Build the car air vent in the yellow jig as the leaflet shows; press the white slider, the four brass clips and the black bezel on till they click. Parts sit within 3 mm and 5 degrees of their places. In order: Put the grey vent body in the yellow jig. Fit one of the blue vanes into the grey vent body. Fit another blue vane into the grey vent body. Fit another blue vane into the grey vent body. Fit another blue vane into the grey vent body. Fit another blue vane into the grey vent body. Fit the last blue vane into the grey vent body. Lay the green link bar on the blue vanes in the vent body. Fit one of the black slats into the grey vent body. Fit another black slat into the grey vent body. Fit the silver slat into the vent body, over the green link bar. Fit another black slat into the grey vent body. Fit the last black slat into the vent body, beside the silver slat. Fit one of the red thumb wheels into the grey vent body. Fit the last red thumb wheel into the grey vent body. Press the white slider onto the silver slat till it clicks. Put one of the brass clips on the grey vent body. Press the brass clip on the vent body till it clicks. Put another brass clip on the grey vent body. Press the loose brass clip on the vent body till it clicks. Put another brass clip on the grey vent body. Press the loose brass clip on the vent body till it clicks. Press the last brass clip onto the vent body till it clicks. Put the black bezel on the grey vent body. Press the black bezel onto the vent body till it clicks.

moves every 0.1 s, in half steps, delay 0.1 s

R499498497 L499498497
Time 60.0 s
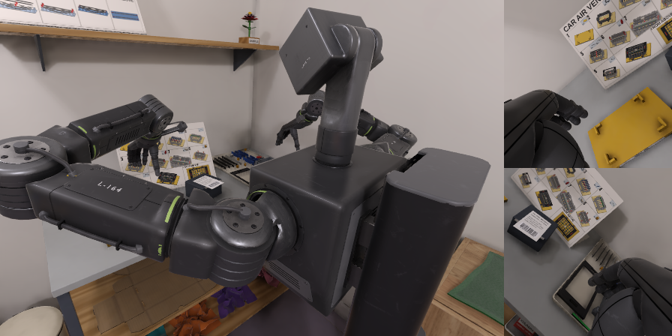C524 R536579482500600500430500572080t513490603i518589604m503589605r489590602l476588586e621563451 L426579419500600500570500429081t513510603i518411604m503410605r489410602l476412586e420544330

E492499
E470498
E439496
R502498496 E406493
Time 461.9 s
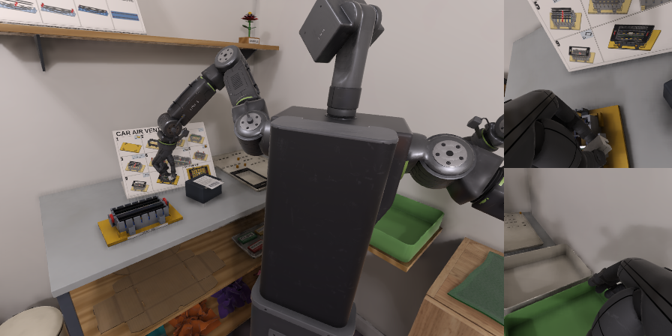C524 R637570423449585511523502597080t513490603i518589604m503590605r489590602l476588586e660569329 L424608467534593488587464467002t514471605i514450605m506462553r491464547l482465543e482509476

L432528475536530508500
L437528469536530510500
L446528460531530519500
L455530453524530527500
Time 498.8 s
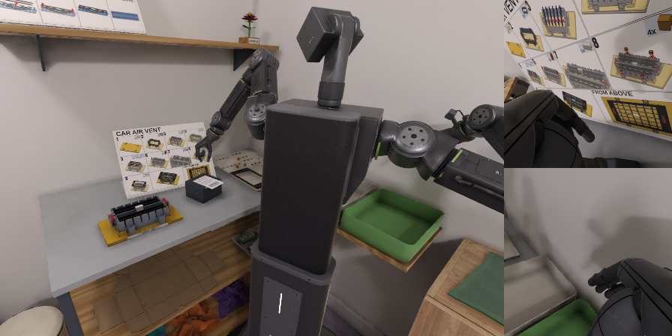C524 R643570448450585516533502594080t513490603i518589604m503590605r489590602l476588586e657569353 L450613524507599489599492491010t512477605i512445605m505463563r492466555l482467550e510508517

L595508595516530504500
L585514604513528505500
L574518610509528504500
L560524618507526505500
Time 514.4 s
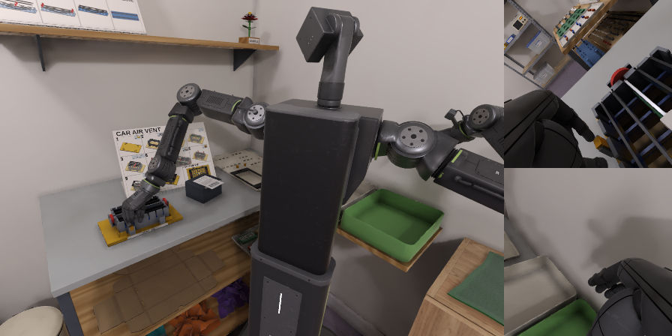C524 R643570448450585516533502594080t513490603i518589604m503590605r489590602l476588586e657569353 L405632426497600493577507563011t512477605i512443606m506464562r492466555l482467550e444541494

L504512502
Li500501499
L502494501
L500476500
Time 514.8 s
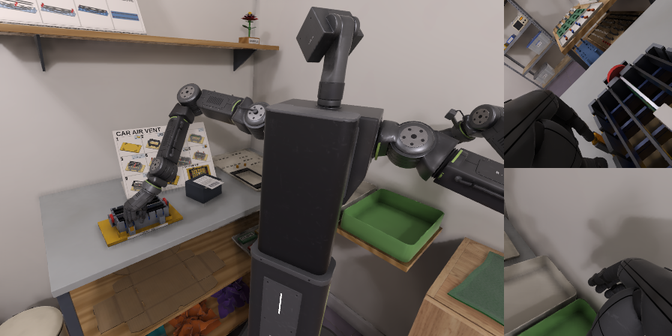C524 R643570448450585516533502594080t513490603i518589604m503590605r489590602l476588586e657569353 L405633427496600493577508563011t512477605i512443606m506464562r492466555l482467550e444541495

L500458500
L500448500
L500454500
L501472498
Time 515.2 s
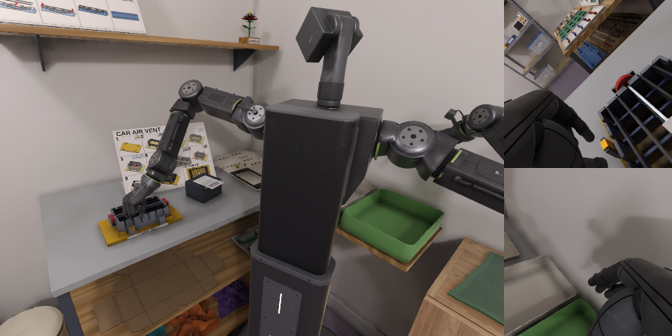C524 R642570448450585516533502594080t513490603i518589604m503590605r489590602l476588586e657569353 L405626427497600493577507563011t512477605i512444605m506464562r492466555l482467550e445538496

hold
hold
hold
L504480512e509472504
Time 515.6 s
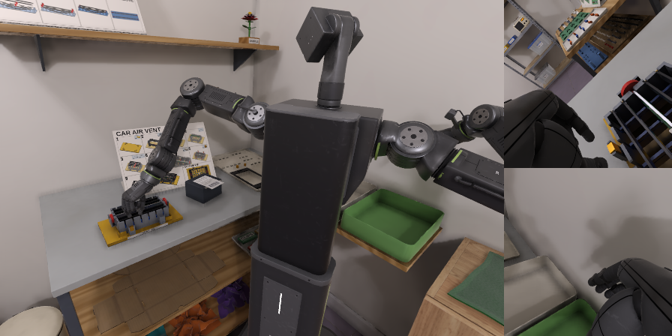C524 R643570448450585516533502594080t513490603i518589604m503590605r489590602l476588586e657569353 L405624427497600493577507563011t512477605i512444605m506464562r492466555l482467550e446536497

L509460532e526450515
L515446563502510496500
L521446591502520490500
L526450610503530486500
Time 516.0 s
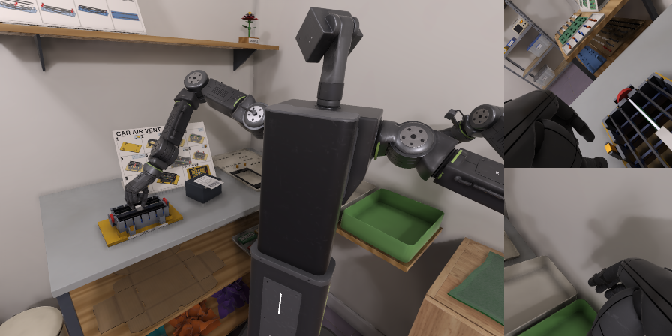C524 R642570448450585516533502594080t513490603i518589604m503590605r489590602l476588586e657569353 L407618433498600493579506561011t512477605i512444605m506464562r492466555l482467550e450529499

L528454622504534484500
L529456624504536484500
L530458627506536485500
L534460627506536485500
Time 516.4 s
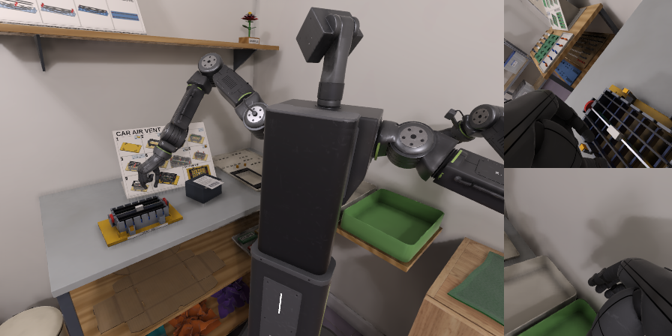C524 R643570448450585516533502594080t513490603i518589604m503590605r489590602l476588586e657569353 L412610454505600495589498545011t512477605i512444605m506464562r492466555l482467550e463515504

L539462626506536485500
L546464625503536486500
L550466625503538488500
L558470623498536495500
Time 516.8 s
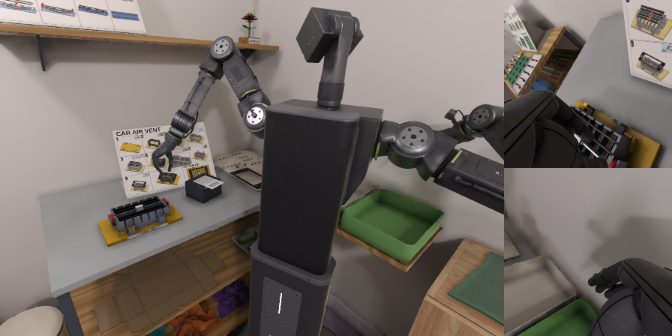C524 R643570448450585516533502594080t513490603i518589604m503590605r489590602l476588586e657569353 L419604475511599495596490526011t512477605i512444605m506464562r492466555l482467550e475501502

L565472622490536503500
L572478618486534507500
L582482616485534511500
L585488613485534511500
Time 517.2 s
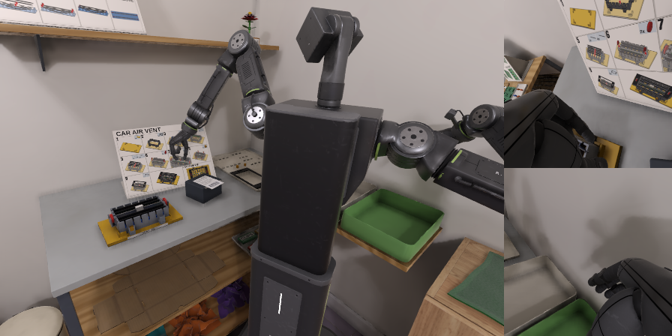C524 R643570448450585516533502594080t513490603i518589604m503590605r489590602l476588586e657569353 L430599495508599488600493506011t512477605i512444605m506464562r492466555l482467550e491495503

L589494610485534511500
L587502609485534511500
L587510609487534512500e597526516
L583520610490536509500e586534518
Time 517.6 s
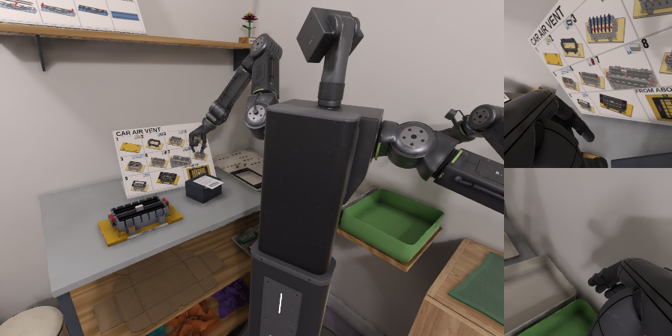C524 R643570448450585516533502594080t513490603i518589604m503590605r489590602l476588586e657569353 L444598514497597478599500487011t512477605i512444605m506464562r492466555l482467550e511497508

L580530611498538506500
L574542608507538499500
L569550606513540495500
L564558602516540492500
